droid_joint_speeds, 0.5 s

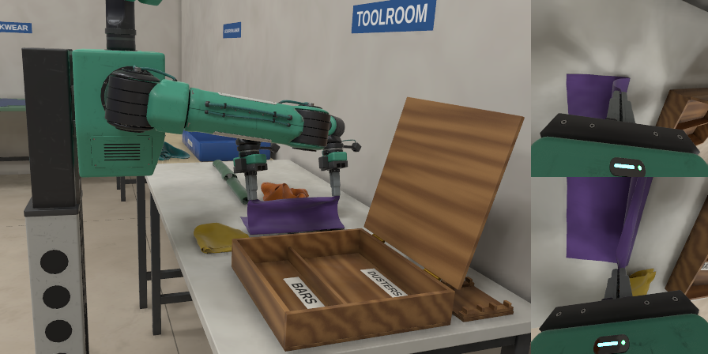R joints 82 3 -99 103 82 -100 -101, 423 50 951, 3 -30 -95, 38 -88 29, 2. L joints 70 22 -73 73 82 -78 -133, 694 48 953, 1 -33 -94, -2 -94 33, 2. Torso joints 703. Base. Camera 42 -1366 1378, 28 93 -24, 96 -28 4

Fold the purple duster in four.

[-0.02, -0.08, -0.03, -0.09, 0.00, -0.03, 0.00, 0.98, -0.06, 0.06, 0.04, 0.01, 0.05, 0.06, -0.08, 1.00, 0.000, 0.000, 0.000, 0.000]
